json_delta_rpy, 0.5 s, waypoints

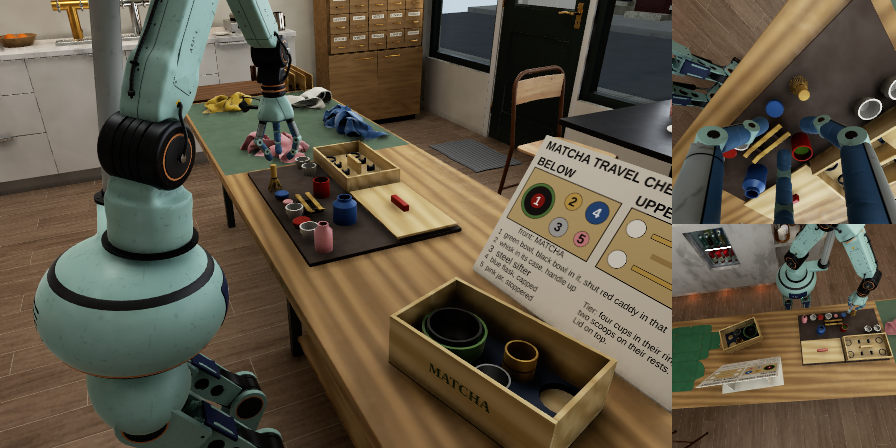R 291 327 134, 1 -1 -100, 97 26 0, 42, tips 0 -29 146, 25 15 147, -25 14 147. Base. Camera -55 -878 583, 34 82 -47, 92 -39 -2

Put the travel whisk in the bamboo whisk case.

{"arm": {"position": {"x": -5.8, "y": 45.5, "z": -20.9}, "rotation": {"roll": 0.6, "pitch": 0.1, "yaw": 0.0}, "thumb": {"thumb_x": 0.0, "thumb_y": -0.2, "thumb_z": 0.1}, "index": {"index_x": -0.1, "index_y": -0.5, "index_z": 0.2}, "middle": {"middle_x": 0.1, "middle_y": -0.4, "middle_z": 0.2}}, "base": {"forward": -0.3, "left": -0.3, "turn_left": 0.0}}
